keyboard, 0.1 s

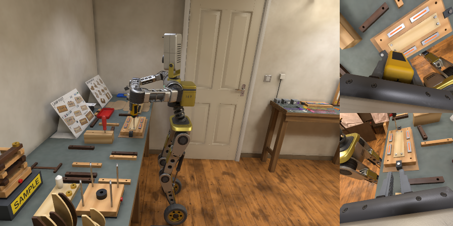R -278 584 1874, 15 55 -82, -98 0 -17, 17. L -245 533 1477, -10 99 10, 70 0 71, 42. Base. Camera 742, 2 35 94, 100 -5 0

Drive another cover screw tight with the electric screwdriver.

L> a1 f3 w1 x11
